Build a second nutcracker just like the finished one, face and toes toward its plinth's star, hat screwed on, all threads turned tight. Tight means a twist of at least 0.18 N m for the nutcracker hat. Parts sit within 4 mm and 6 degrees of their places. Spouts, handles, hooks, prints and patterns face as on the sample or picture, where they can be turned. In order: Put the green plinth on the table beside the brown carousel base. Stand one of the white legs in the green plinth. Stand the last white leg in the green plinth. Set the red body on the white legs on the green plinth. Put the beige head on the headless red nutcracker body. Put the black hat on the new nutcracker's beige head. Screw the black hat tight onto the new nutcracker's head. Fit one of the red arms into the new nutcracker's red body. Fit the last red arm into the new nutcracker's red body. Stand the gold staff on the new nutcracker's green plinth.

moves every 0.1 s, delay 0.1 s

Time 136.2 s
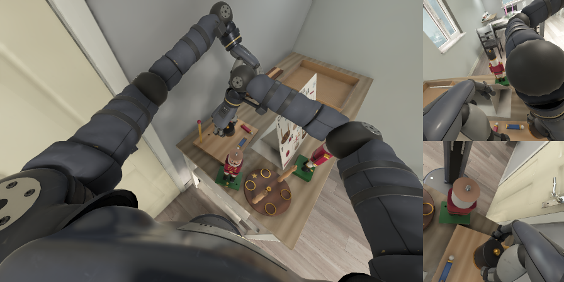C556 R518616344526592531426539446046t515515624i524576626m506576626r490543556l478542551e583570298 L530584365497595468403504522079t515500624i524406625m506406625r490459566l478461560e456566337 E517556

R504472475492485497500 L487529473483495501500
R504473474491485499500e504479502 L489533470483498502500
R504475473490486500500e509471500 L492536468483501503500
R505479472489487502500e508471500 L496538467485504503500
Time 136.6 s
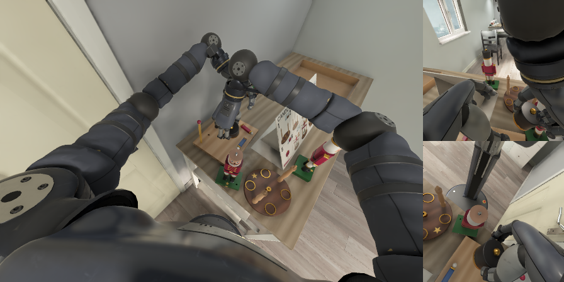C556 R519605335523593528441537428046t515515624i524576626m506576626r490543556l478542551e584563299 L525595355499585448401507514079t515500624i524406625m506406625r490459566l478461560e447580334 E517556

R504483472488488505500e509478498 L499538466486505504500
R504486474488489507500e509489497 L502537466486507505500
R505489475488490508500e510496496 L505536466487509505500
R505494477488492509500e513499494 L509534467489510506500
